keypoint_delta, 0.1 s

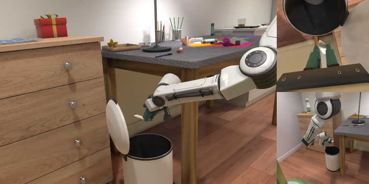R 24 413 997, -36 77 52, -82 0 -57, 20. Camera 919, -1 28 96, 100 5 0

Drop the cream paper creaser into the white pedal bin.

R508555492485501489518501513
